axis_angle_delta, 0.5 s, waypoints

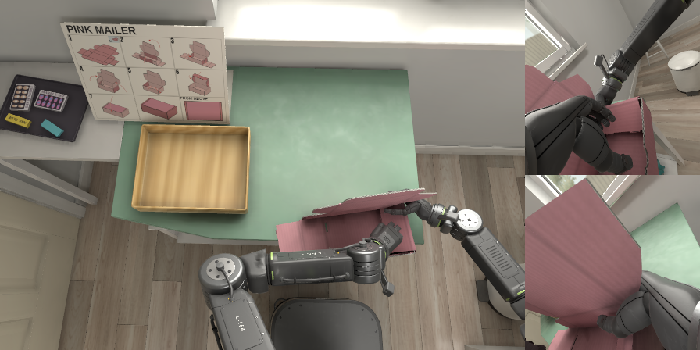R 492 -78 838, -22 96 -18, 96 18 -22, 12, tips 16 25 104, 18 48 105, 4 50 106, -11 56 102, -23 56 92. L 381 -51 879, 0 -9 -100, -66 75 -7, 53, tips 13 -7 105, 17 -73 105, 3 -72 105, -11 -73 102, -22 -71 93. Base. Camera 282 252 1829, 28 1 -96, 2 -100 0

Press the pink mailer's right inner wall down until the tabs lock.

right position: 0.0 0.0 -0.2; rotation: 0.92 -0.27 0.29 0.7; gripper: 1.1; thumb: -0.4 0.0 0.0; index: 0.0 0.0 0.0; middle: -0.1 -0.3 -0.1; ring: 0.0 0.0 0.0; little: 0.0 0.0 0.0
left position: 2.5 -7.2 -0.7; rotation: 0.15 -0.04 -0.99 34.3; gripper: 5.3; thumb: 0.0 -0.1 0.0; index: 0.0 0.0 0.0; middle: 0.0 0.0 0.0; ring: 0.0 0.0 0.0; little: -0.1 -0.3 -0.1
base: 0.0 0.0 0.0
